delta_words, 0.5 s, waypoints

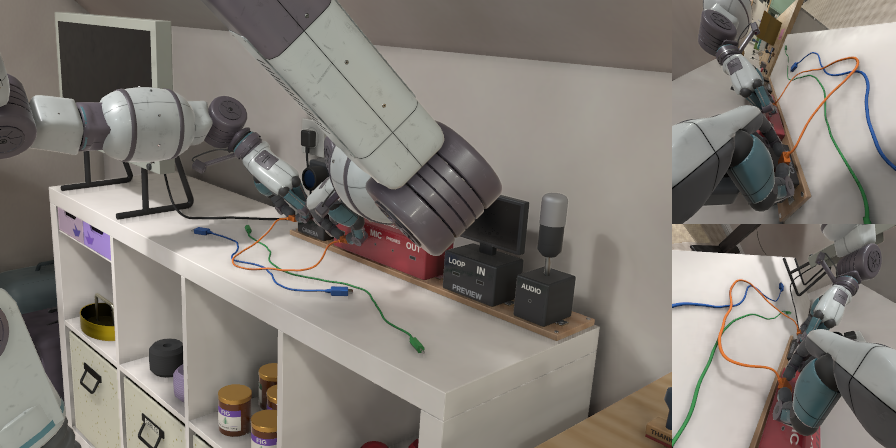R 36 444 1436, 41 84 37, -65 -2 76, 5, tips 24 39 133, 27 74 135, 8 56 78. L -64 443 1569, 45 84 30, -64 7 76, 5, tips 24 -40 133, 27 -74 136, 8 -56 78. Camera 493, 1 28 96, 100 -3 0

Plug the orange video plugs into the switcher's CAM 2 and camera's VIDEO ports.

R right 5 away 3 tipaway 0 close 5t501506498i502493496m500500499 L away 1 tipaway 0 close 5t502486494i503515491m500500500
